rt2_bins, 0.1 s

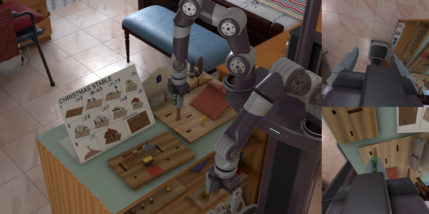R 169 -423 179, -2 -1 -100, -7 -100 1, 11. L 510 144 293, 0 0 -100, 0 -100 0, 94. Base. Camera 1380 829 1523, -52 -59 -62, -75 66 0

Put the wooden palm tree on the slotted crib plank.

0 141 142 125 128 129 126 255 128 128 128 128 128 128 0 128 128 128
